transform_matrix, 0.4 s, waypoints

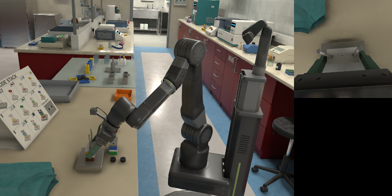R 471 342 62, 55 16 -82, 28 -96 0, 84. Base. Camera 65 1204 664, 20 -91 -37, -97 -23 4
matrix: 0.787 0.278 0.550 0.471 0.226 -0.961 0.161 0.342 0.573 -0.002 -0.819 0.062; gripper: 0.084
base: 0.000 0.000 0.000

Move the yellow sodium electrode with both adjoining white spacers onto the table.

matrix: 0.787 0.278 0.551 0.472 0.226 -0.961 0.161 0.342 0.574 -0.002 -0.819 0.062; gripper: 0.072
